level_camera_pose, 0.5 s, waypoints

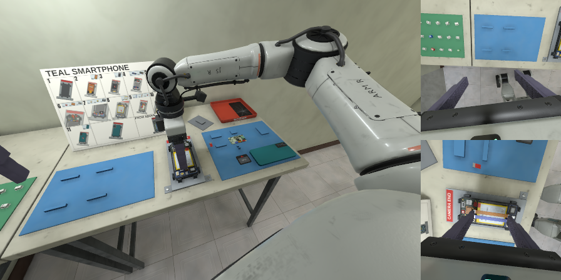R -101 359 324, 0 100 0, 31 0 -95, 90. L -385 200 104, 0 100 0, 88 0 48, 128. Head -28 42. Camera 407, 0 67 74, 100 0 0
R475590331500600500531500405090 L404550276500600500588500548128 E500500

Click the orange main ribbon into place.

R475593331
